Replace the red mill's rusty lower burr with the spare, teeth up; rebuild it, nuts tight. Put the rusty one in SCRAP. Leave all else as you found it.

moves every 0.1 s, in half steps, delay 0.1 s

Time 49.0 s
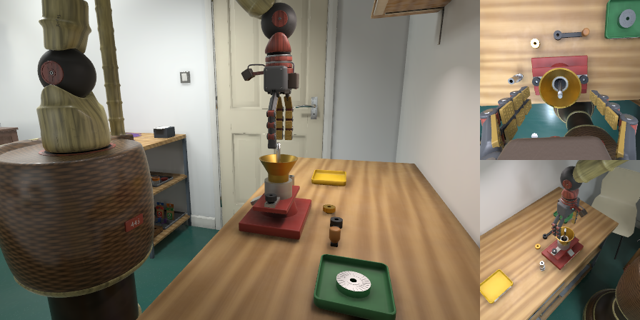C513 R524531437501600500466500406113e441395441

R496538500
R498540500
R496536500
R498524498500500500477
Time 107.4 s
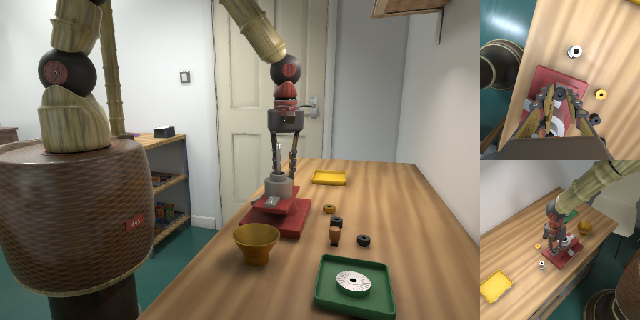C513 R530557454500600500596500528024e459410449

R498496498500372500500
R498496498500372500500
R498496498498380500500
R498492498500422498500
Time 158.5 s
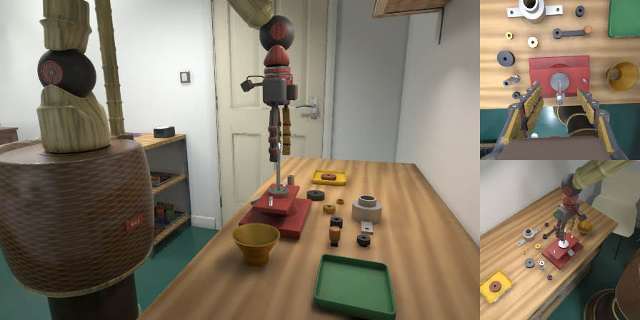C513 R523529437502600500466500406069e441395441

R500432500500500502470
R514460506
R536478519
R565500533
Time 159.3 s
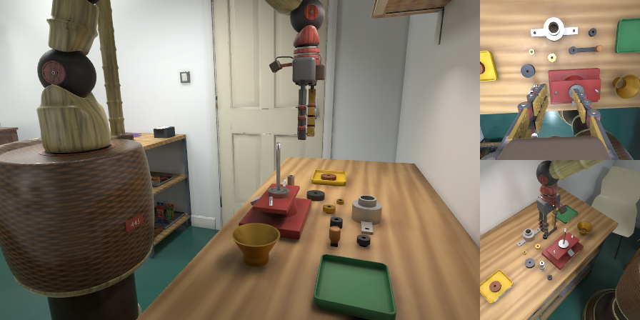C513 R550530450499600499466499406039e457404446

R599570552
R587584548
R579594542
R561606533
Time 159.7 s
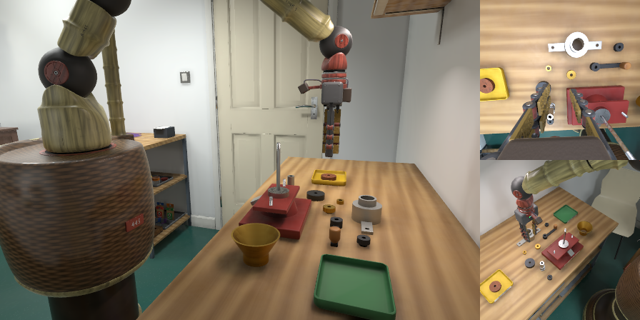C513 R566545459499600499466499406039e475422451

R545608523
R526596513
R514574506
R502544502
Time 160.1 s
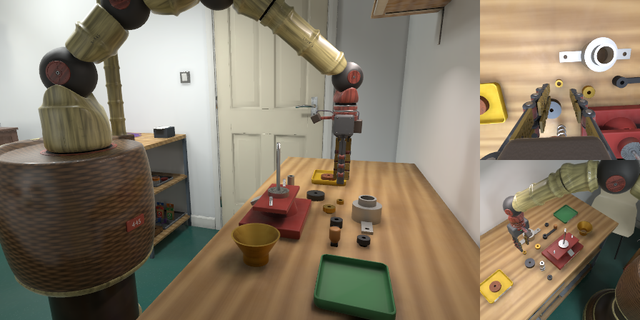C513 R574567463500600500466500406039e485438453

R498522500
hold
hold
R498498498
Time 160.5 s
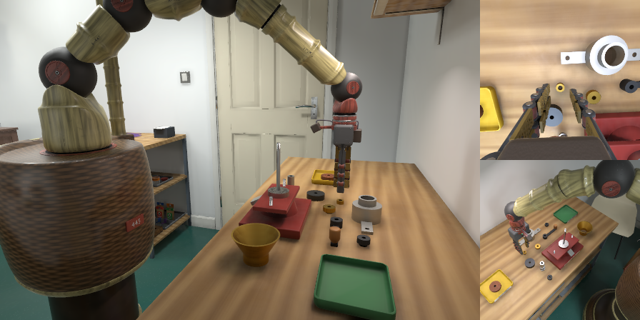C513 R573569463501600500466500406039e486439453

hold
hold
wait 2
R496494498
hold
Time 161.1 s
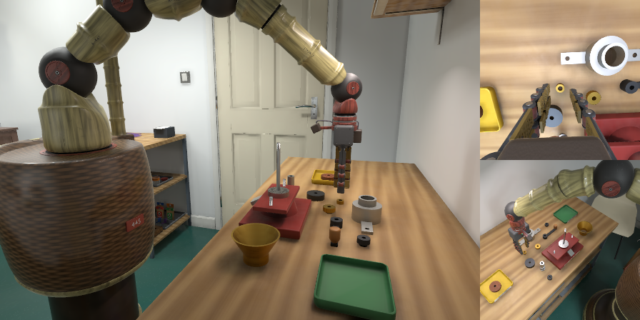C513 R574569463501600500466500406039e486439453

hold
hold
R496516500
R498536500
R496548500
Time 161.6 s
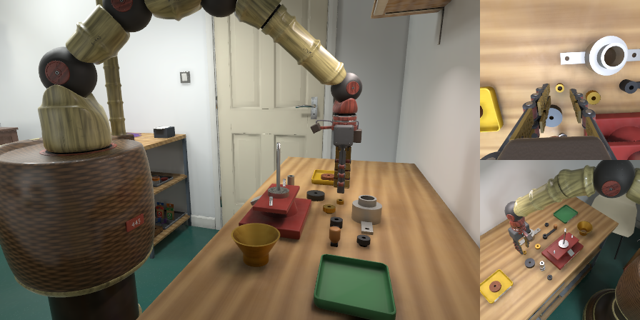C513 R573571463501600500466500406039e487442453

R500538500500500500473
R496524500
R496508500
hold
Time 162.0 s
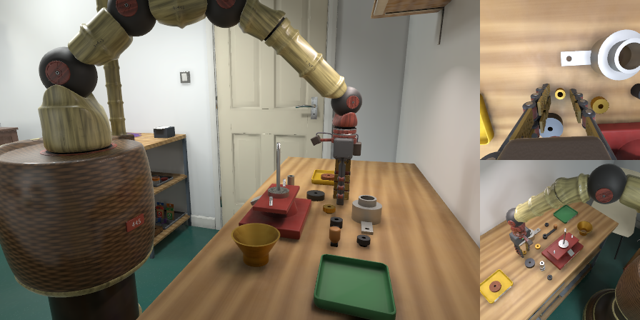C513 R574579463500600500466500406038e489446454

hold
hold
hold
hold
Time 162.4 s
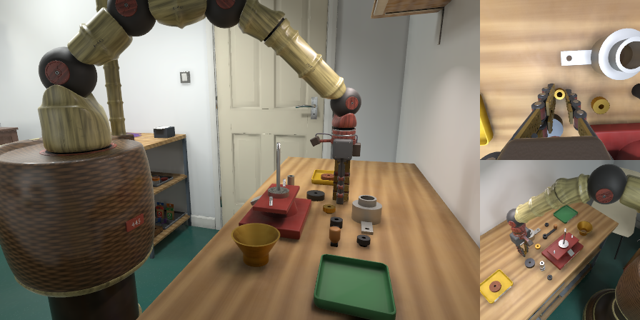C513 R573579463500600500466500406019e489446454

hold
R496480498500500500490
R496458498
R492424494
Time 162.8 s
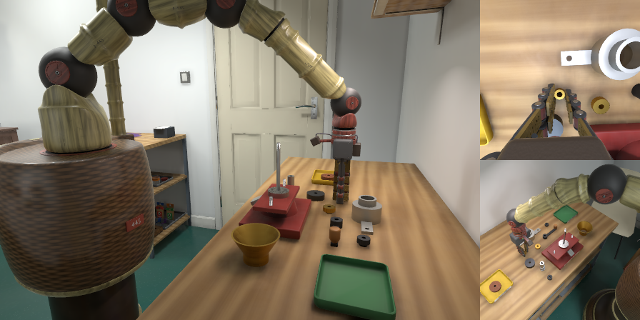C513 R573576463500600500466500406018e488444454

R482398492
R468380483
R455374477
R443380469
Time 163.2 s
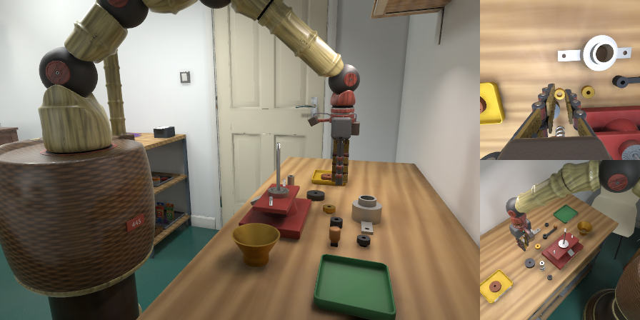C513 R569557460501600500466500406018e478427451

R431386464
R417398456
R409408452
R399422448
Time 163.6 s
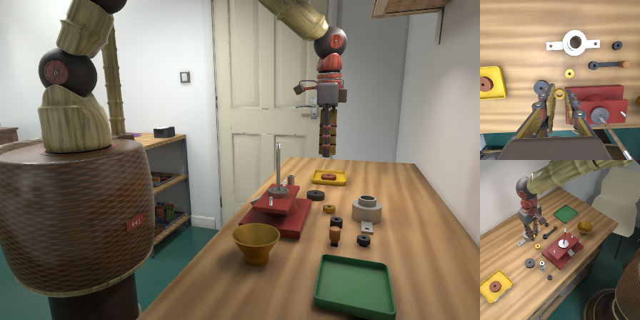C513 R555536453502600500466501406018e462408447

R395432446500500502500
R395446446
R399462448
R415480456
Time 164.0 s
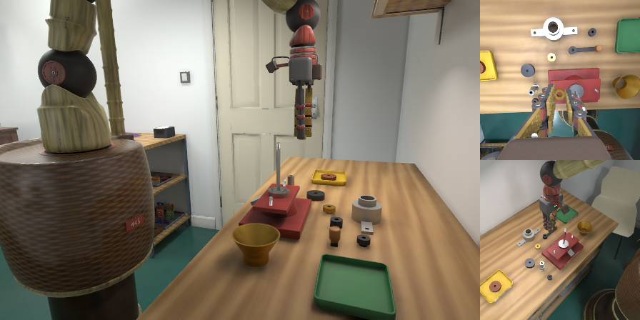C513 R535524443502600500466501406018e443395442

R437492467
R462506479
R480512490
R492510496
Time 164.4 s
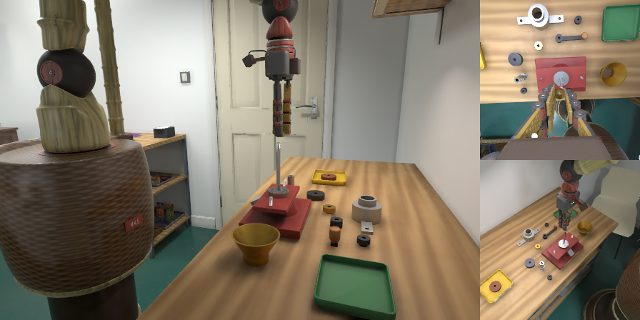C513 R524524437501600500466500406018e438393441

hold
hold
hold
R496498498
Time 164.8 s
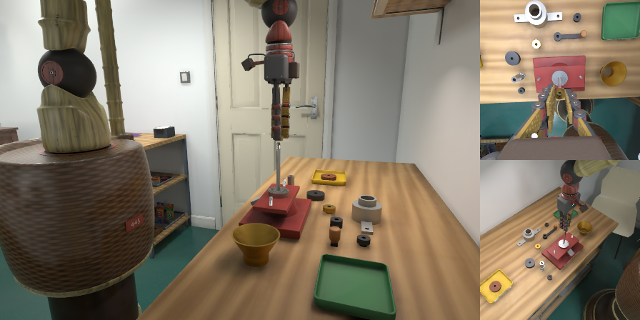C513 R524524436501600500466500406018e438393441

R496502498
R496508498
R496514500
R496528500
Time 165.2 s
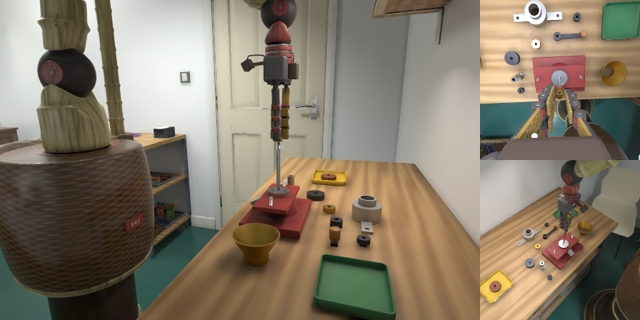C513 R523526436501600500466500406018e439394441

R496544500
R498566500
R498580500
R498588500
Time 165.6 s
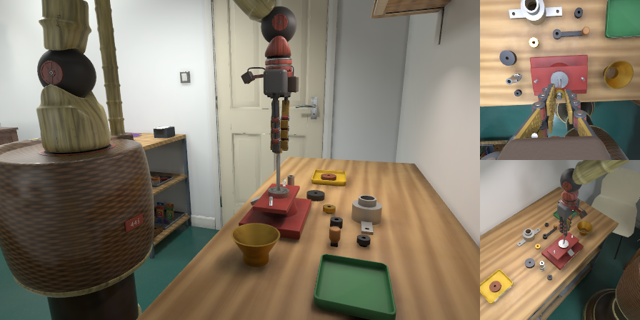C513 R523537436500600500466500406018e446399440

R496586498
R496570498
R496550500
R498530500
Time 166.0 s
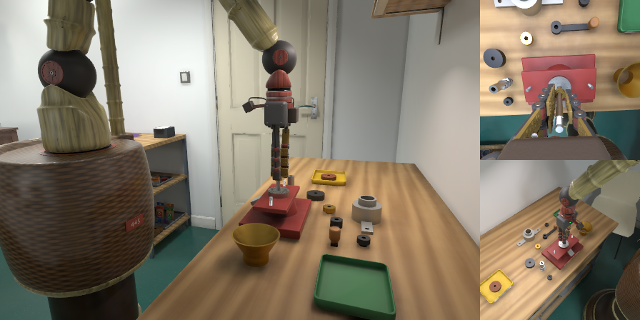C513 R524554436500600500466500406018e454406440

R496520500500500500517
R496510498
hold
hold
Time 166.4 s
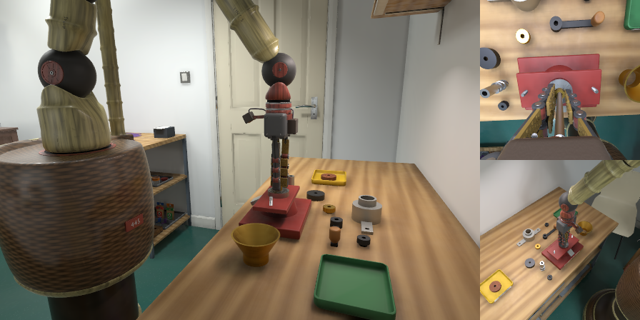C513 R523558436500600500466500406022e456408440

R498496500
hold
hold
hold
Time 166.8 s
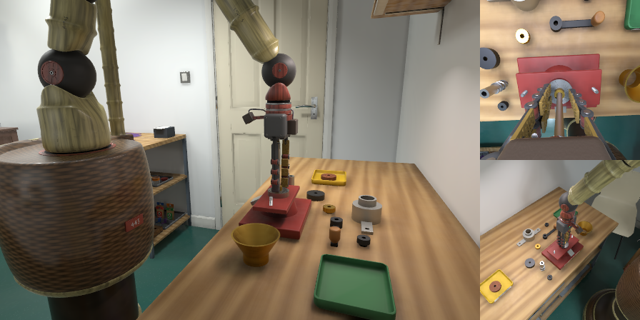C513 R524558436500600500466500406035e456408440

R496476500
R496450500
R498414498
R498390498
R498378498
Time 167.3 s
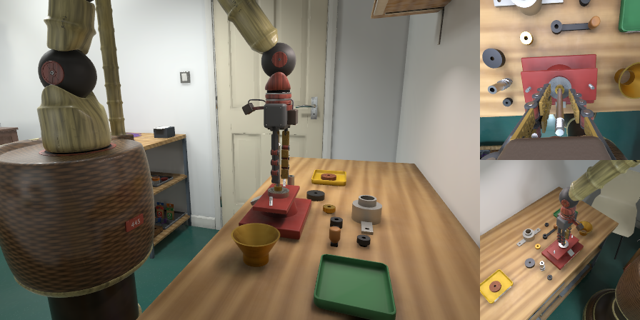C513 R523544436501600500466500406035e448401440

R496382498
R498404498
R502428502502500500538
R512456514
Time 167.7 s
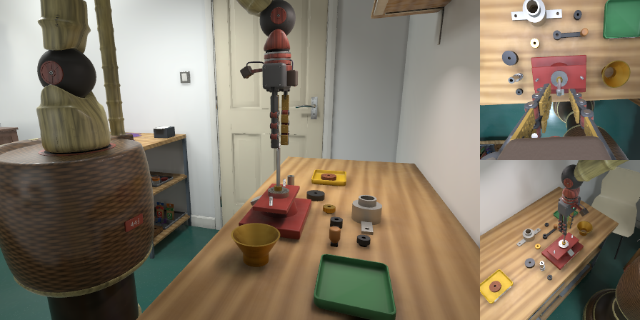C513 R523525436501600500466500406035e438393441

R527470531
R551488557
R570504580
R580524592
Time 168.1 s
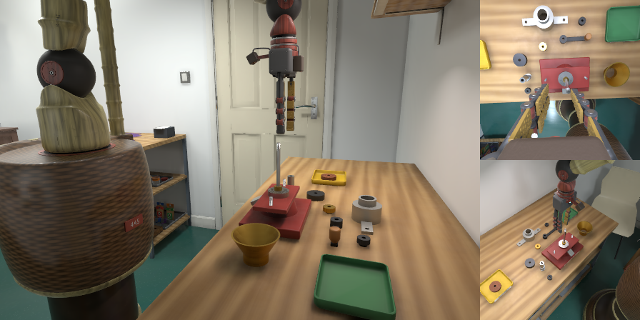C513 R531521445501600501466501406052e444396445

R582540594500500500500
R574562588
R568578580
R557596565
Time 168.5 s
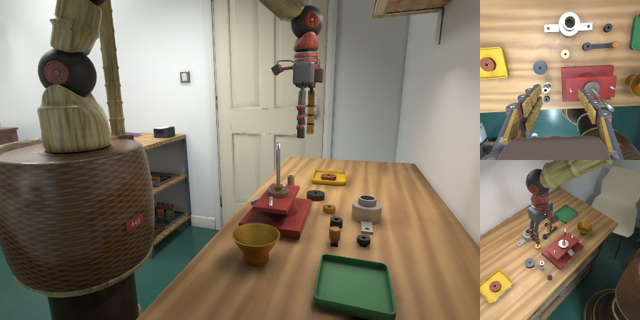C513 R547531463499600500466499406073e461408453

R545608553
R531616537
R519612524
R510594512
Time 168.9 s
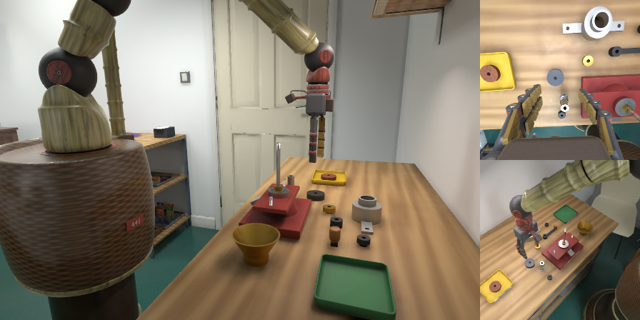C513 R557553474499600500466499406073e474424459

R502570504
R498540500
R496518498
hold
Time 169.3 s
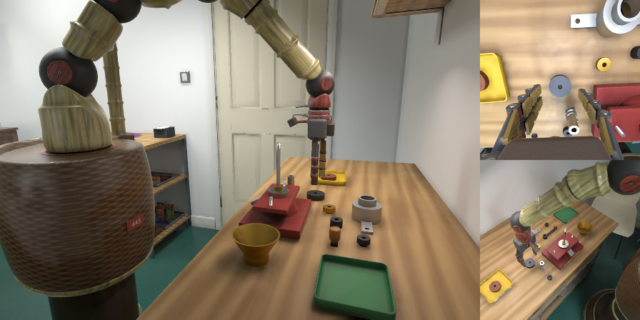C513 R558567475500600500466500406073e478430460

hold
hold
R500508498
R500522498
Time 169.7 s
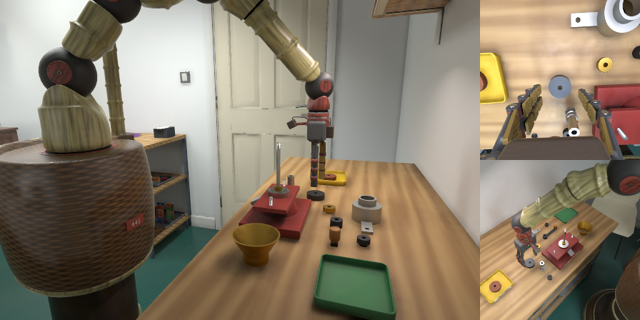C513 R558568475500600500466501406073e478430460

R498538498
R498540500
R498536500
R500526500500500498472
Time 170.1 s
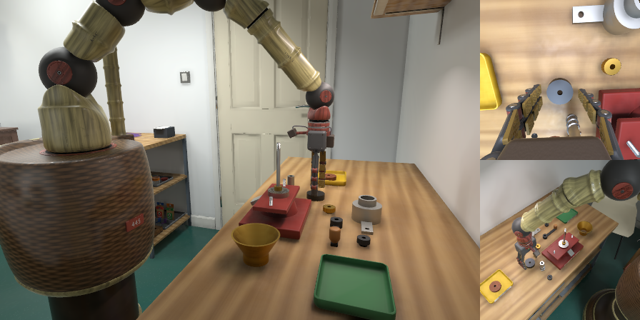C513 R558576475500600500466500406073e481436460

R498514498
hold
R496498498
hold
